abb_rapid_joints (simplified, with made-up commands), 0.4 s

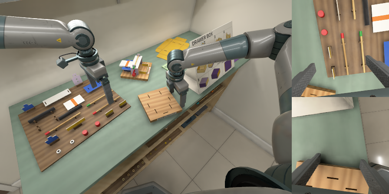R joints 97 46 -115 115 -101 81 -28, 545 -301 21, 3 -21 -98, -99 -14 0, 100. L joints 106 24 -108 105 -79 76 -163, 572 75 136, 0 0 -100, 86 51 0, 128. Torso joints 654. Base. Camera 131 -21 576, 63 -16 -76, -24 -97 0
T_ROB_R: MoveAbsJ [96.7,46.1,-114.7,115.2,-100.7,80.8,-27.8], v10, fine, tool0;
T_ROB_R: g_MoveTo 100.0;
T_ROB_L: MoveAbsJ [106.0,24.5,-107.6,104.8,-78.5,76.1,-162.8], v10, fine, tool0;
T_ROB_L: g_MoveTo 128.0;
Set_torso [654.3];
Set_base [0.0,0.0,0.0];

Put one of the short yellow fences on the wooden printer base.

T_ROB_R: MoveAbsJ [95.8,43.5,-113.6,117.9,-99.4,82.4,-15.8], v80, fine, tool0;
